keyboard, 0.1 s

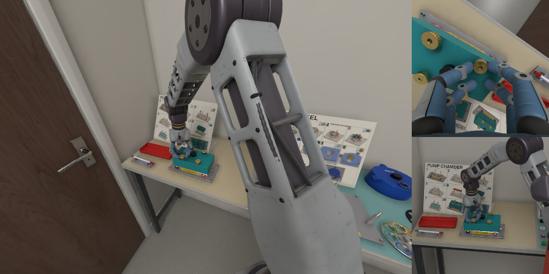R -117 441 532, 0 100 1, -99 0 -16, 21, tips 18 -18 147, 18 19 146, -18 14 146, -18 -14 146. Base. Head -18 33. Camera 541, 0 54 84, 100 0 0

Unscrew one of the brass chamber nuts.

> a3 s1 q11 x17 thumb 0 4 -1 index 0 -5 -2 middle 0 -5 -2 ring 0 4 -2
